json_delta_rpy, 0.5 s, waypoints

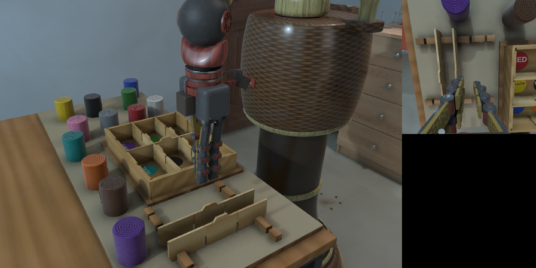R 524 365 895, 0 -1 -100, 14 -99 1, 17. Base. Camera 757 877 1257, -36 -81 -45, -91 41 0

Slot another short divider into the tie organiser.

{"arm": {"position": {"x": 1.2, "y": 30.3, "z": -14.0}, "rotation": {"roll": 0.6, "pitch": -0.2, "yaw": 0.0}}, "base": {"forward": 0.0, "left": 0.1, "turn_left": 0.0}}
